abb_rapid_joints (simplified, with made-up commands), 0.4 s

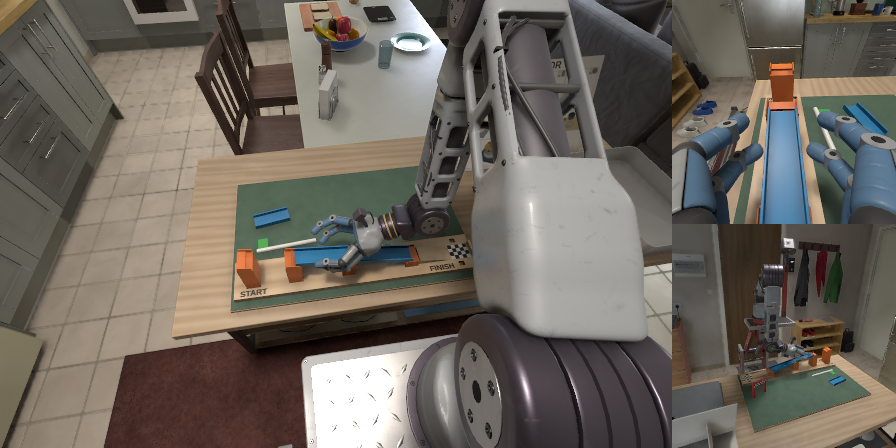R joints 11 64 128 -96 -65 77, 522 163 129, 0 92 -39, 100 0 0, 70, tips 18 -43 147, 18 43 147, -18 33 145, -18 -32 145. Torso joints 575. Base. Head -8 55. Camera 170 180 736, 57 -8 -82, -14 -99 0
MoveAbsJ [10.9,64.4,127.8,-95.6,-65.3,76.7], v10, fine, tool0;
g_MoveTo 70.5;
Set_thumb [18.1,-43.5,146.6];
Set_index [18.4,43.0,146.7];
Set_middle [-18.4,32.6,144.8];
Set_ring [-18.4,-31.6,145.0];
Set_torso [575.0];
Set_base [0.0,0.0,0.0];
Set_head [-8.1,55.1];

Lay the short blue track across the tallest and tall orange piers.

MoveAbsJ [7.8,59.2,123.8,-97.8,-65.0,86.3], v150, fine, tool0;
g_MoveTo 80.5;
Set_thumb [18.1,-47.4,146.6];
Set_index [18.4,47.8,146.6];
Set_middle [-18.4,47.6,146.8];
Set_ring [-18.4,-47.6,147.0];
